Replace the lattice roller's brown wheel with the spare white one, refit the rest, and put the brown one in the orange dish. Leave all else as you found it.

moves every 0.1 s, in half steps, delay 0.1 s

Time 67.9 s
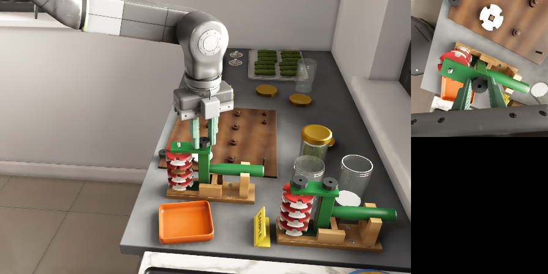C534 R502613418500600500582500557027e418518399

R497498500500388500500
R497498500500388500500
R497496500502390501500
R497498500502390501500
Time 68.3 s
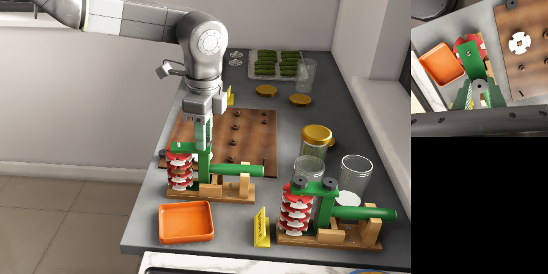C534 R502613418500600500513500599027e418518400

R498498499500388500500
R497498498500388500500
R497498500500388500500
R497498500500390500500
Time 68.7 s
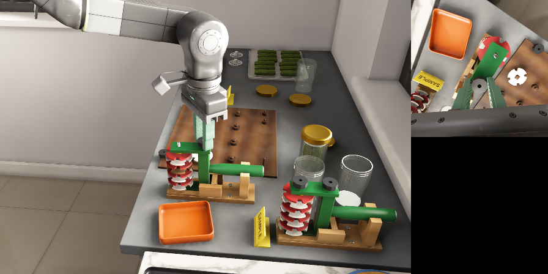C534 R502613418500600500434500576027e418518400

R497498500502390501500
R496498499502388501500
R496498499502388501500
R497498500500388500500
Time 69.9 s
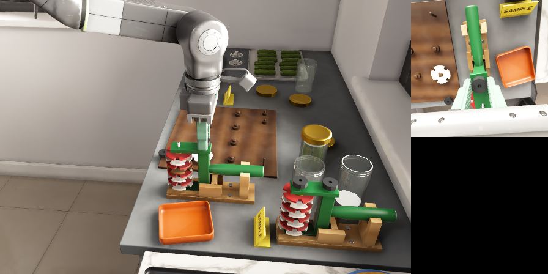C534 R502613418500600500506500400027e418518400

hold
R496498499500496500500
hold
hold
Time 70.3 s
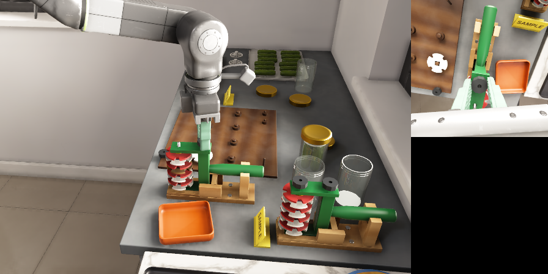C534 R501613418500600500517500401027e418518400

R498498499500500500510
R498498499500500500507
hold
hold
R497498500500508500500
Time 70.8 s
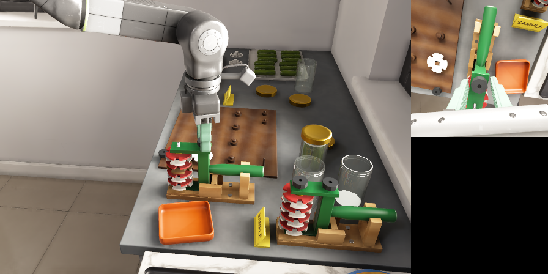C534 R502613418500600500517500401034e418518400

R497496500500548500500
R497496500500588500500
R497498500498606499500
R496498499498610499500
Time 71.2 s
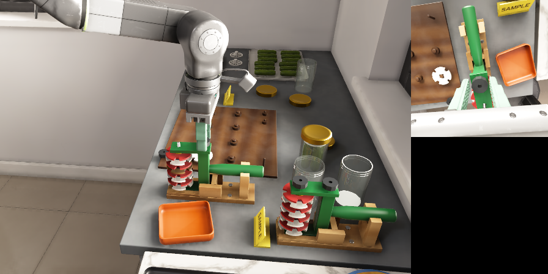C534 R502613418500600500463500407034e418518400

R496498499500612500500
R498498499500612500500
R498498499500610500500
R497498500500610500500
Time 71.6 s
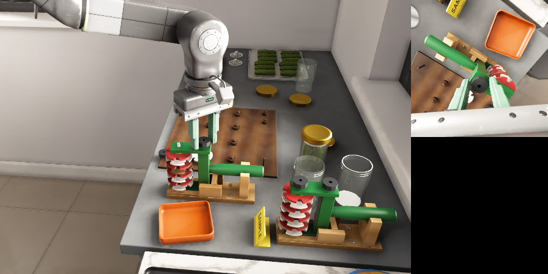C534 R502613418500600500406500466034e418518400

R497498500498612499500
R497498500498612499500
R497498500500610500500
R498498499500610500500
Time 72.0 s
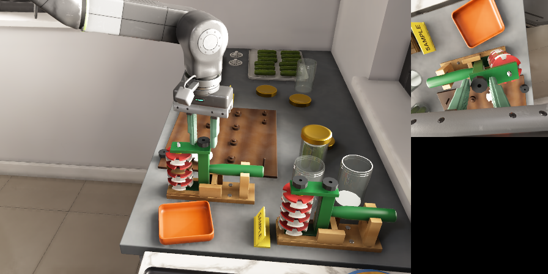C534 R501613418500600500412500547034e418518400

R498498499500612500500
R496498499500612500500
R496498499500610500500
R497498500500610500500
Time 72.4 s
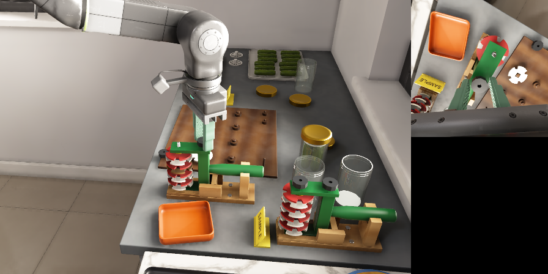C534 R501613418500600500476500597034e418518400

R498498499500612500500
R498498499498612499500
R497498500498610499500
R496498502500610500500
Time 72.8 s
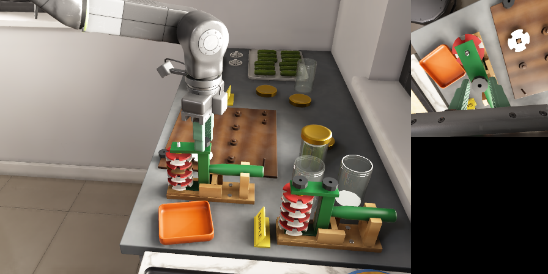C534 R502613418500600500556500583034e418518400

R497498500500612500500
R498498499500612500500
R498498499500610500500
R497498498498602499500
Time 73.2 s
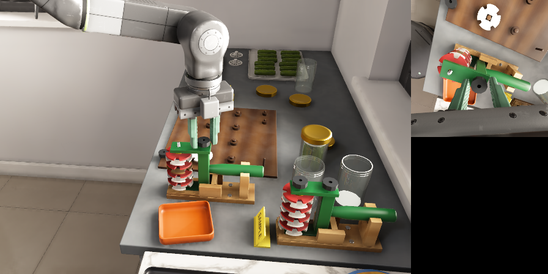C534 R502613418499600500599500514034e418518400

R496498499498564499500
R497498500501524498500
hold
R497498500500500500487
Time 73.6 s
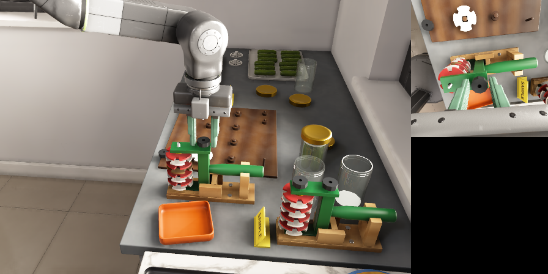C534 R502613418500600500599500485034e418518399

hold
hold
hold
hold
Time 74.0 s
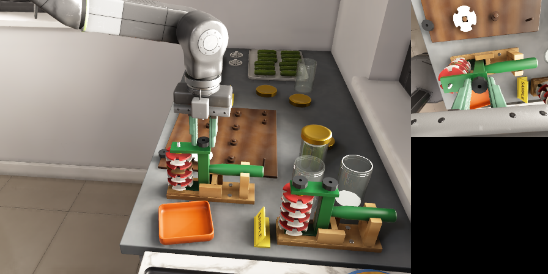C534 R501613418500600500599500485027e418518400

hold
R498498499500492500492
R498498499500452500500
R498498499500412500500
R497498500500394500500
